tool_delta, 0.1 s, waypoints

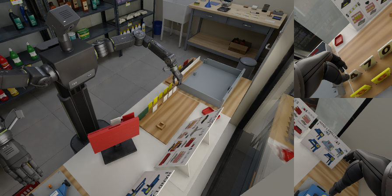R -358 534 224, 0 100 0, 78 0 -62, 81, tips 13 -10 103, 18 89 104, 3 90 105, -11 90 102, -24 88 86. L 242 832 999, -5 100 4, -78 -7 62, 12, tips 13 -27 105, 20 -52 105, 5 -51 106, -9 -34 55, -18 -33 50. Base. Camera 937, 1 70 71, 100 -2 0

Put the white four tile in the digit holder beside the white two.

R499500500500500500500 L500498524500500500502t500500500i500500500m500498500r500500500l501500500 B500499500
